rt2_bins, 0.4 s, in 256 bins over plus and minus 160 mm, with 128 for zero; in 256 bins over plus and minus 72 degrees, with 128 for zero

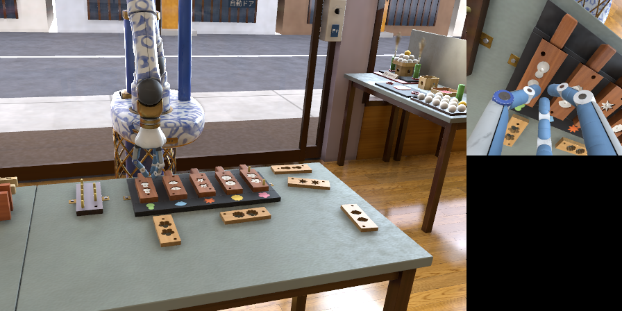R 431 -55 81, -1 0 -100, 0 100 0, 13, tips 0 -15 147, 13 7 147, -13 7 147. Base. Camera 1715 -233 664, -88 30 -37, 30 95 5

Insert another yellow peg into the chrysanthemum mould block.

0 140 51 127 128 128 128 231 128 128 128 128 128 128 128 128 128 128 128 128
